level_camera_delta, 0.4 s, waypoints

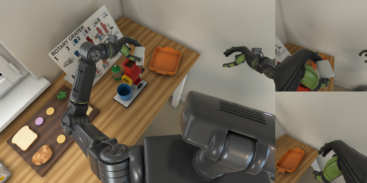R 373 777 566, -66 72 22, 31 0 95, 51, tips 15 14 124, 24 79 126, 6 80 125, -10 40 66, -21 39 59. L -37 672 535, 73 67 -10, -12 -2 -99, 40, tips 15 -17 124, 24 -72 125, 6 -72 125, -10 -43 55, -22 -42 51. Base. Camera 1003, -5 88 46, 100 6 0

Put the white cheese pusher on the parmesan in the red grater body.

R500500500500500500499t500500500i500500500m500500500r500500500l500500500 L500500500500500500485t503478496i498511498m499512496r500500500l500500500 B506521416
